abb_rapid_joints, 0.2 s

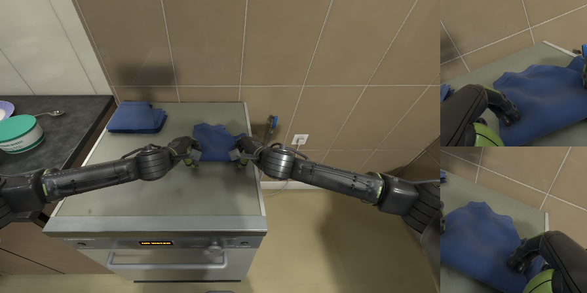R joints 60 39 -80 108 17 -56 88, 540 -58 22, 23 34 -91, 97 0 25, 43, tips 15 18 124, 23 76 125, 6 76 125, -10 41 66, -21 39 59. L joints 65 43 -87 109 17 -52 93, 540 82 22, 24 -34 -91, -97 -1 -25, 44, tips 15 -18 124, 24 -76 125, 7 -76 125, -10 -40 66, -21 -39 59. Torso joints 409. Base. Head 0 46. Camera 104 0 530, 69 0 -72, 0 -100 0
T_ROB_R: MoveAbsJ [59.7,38.6,-80.4,108.2,17.1,-56.3,88.4], vmax, fine, tool0;
T_ROB_R: g_MoveTo 42.7;
T_ROB_R: Set_thumb [15.0,18.2,124.0];
T_ROB_R: Set_index [23.5,75.8,125.2];
T_ROB_R: Set_middle [6.3,76.0,125.4];
T_ROB_R: Set_ring [-9.8,40.5,66.0];
T_ROB_R: Set_little [-21.4,38.7,59.5];
T_ROB_L: MoveAbsJ [64.6,43.0,-86.9,109.4,16.9,-52.4,93.5], vmax, fine, tool0;
T_ROB_L: g_MoveTo 43.6;
T_ROB_L: Set_thumb [15.4,-17.5,124.1];
T_ROB_L: Set_index [23.7,-75.9,125.5];
T_ROB_L: Set_middle [6.6,-76.4,125.0];
T_ROB_L: Set_ring [-10.0,-40.1,66.0];
T_ROB_L: Set_little [-21.4,-39.3,59.4];
Set_torso [409.5];
Set_base [0.0,0.0,0.0];
Set_head [0.0,45.9];

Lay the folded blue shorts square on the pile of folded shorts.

T_ROB_R: MoveAbsJ [59.3,38.4,-80.6,107.7,16.7,-55.9,88.5], vmax, fine, tool0;
T_ROB_R: g_MoveTo 43.3;
T_ROB_R: Set_thumb [15.0,17.5,124.1];
T_ROB_R: Set_index [23.4,75.8,125.1];
T_ROB_R: Set_middle [6.3,76.2,125.4];
T_ROB_R: Set_ring [-9.8,40.6,66.2];
T_ROB_R: Set_little [-20.8,38.9,59.2];
T_ROB_L: MoveAbsJ [64.4,42.8,-87.1,108.9,16.6,-52.1,93.7], vmax, fine, tool0;
T_ROB_L: g_MoveTo 43.8;
T_ROB_L: Set_thumb [15.5,-17.2,124.1];
T_ROB_L: Set_index [23.7,-75.9,125.4];
T_ROB_L: Set_ring [-10.3,-40.2,65.2];
T_ROB_L: Set_little [-21.1,-39.3,59.2];
